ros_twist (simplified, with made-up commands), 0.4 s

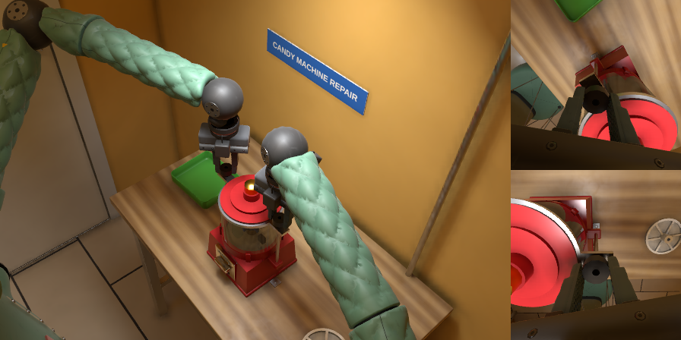R 669 -103 272, 0 0 -100, 21 -98 0, 31. L 670 93 272, 0 0 -100, 71 -70 0, 29. Base. Camera 206 -578 1121, 44 53 -73, 77 -63 1

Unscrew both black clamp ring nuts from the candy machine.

right_twist: {linear: {x: -0.002, y: -0.001, z: 0.001}, angular: {x: 0.00, y: 0.00, z: 1.50}}
right_gripper: {position: 0.018}
left_twist: {linear: {x: -0.001, y: 0.000, z: 0.000}, angular: {x: 0.02, y: 0.00, z: 1.49}}
left_gripper: {position: 0.018}
cmd_vel: {linear: {x: 0.000, y: 0.000}, angular: {z: 0.000}}
